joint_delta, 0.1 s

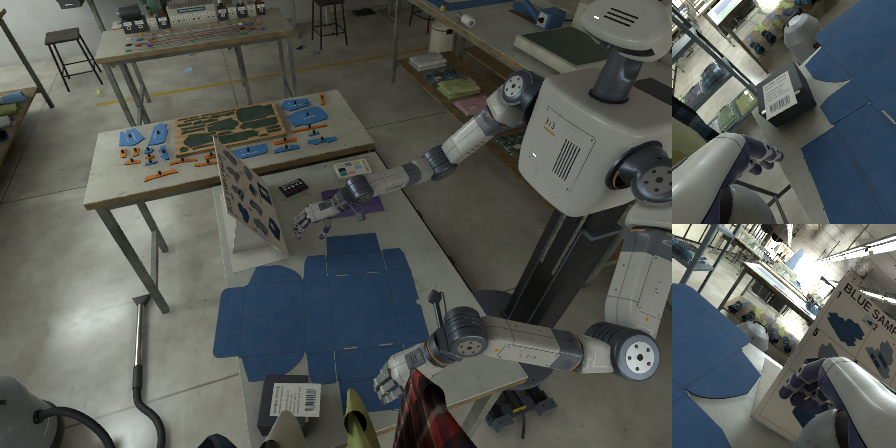R joints 28 19 -19 77 5 -42 25, 720 -260 869, 38 -2 -93, 93 -5 38, 64, tips 15 8 124, 21 87 125, 4 88 125, -12 89 122, -28 91 109. L joints 40 37 -31 85 40 -72 15, 647 291 929, -6 0 -100, -99 13 6, 96, tips 15 12 123, 21 -106 124, 4 -106 125, -13 -107 122, -28 -104 102. Torso joints 761. Base. Camera 877 608 1799, -19 -68 -71, -95 31 -4

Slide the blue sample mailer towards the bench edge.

R500500500499502501500495t500505500i500498500m500499500r500497500l500497501 L549420466366473550465500t500500500 B500500500
